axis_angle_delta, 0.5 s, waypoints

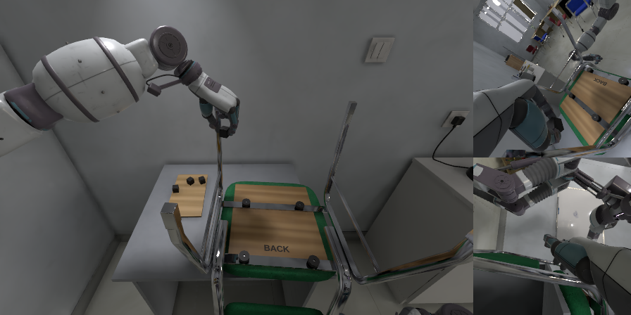R 441 -319 697, 62 69 -37, -61 72 33, 0, tips 83 118 98, 33 101 130, 7 105 137. L 770 37 1122, 32 -10 -94, 27 96 -1, 8, tips 22 -37 153, 26 -76 155, 9 -55 78. Base. Head 0 35. Camera 226 0 1401, 81 0 -58, 0 -100 0

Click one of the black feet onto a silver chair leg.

right position: 0.0 0.0 0.0; thumb: 0.1 0.0 0.0; index: 0.0 0.0 0.0; middle: 0.0 0.0 0.0
left position: 1.7 -18.0 7.5; rotation: -0.02 -0.04 1.00 7.7; gripper: 0.0; thumb: 0.6 -2.7 -0.9; index: 0.2 2.5 -1.0; middle: 0.0 0.0 0.0
base: 0.0 0.0 0.0
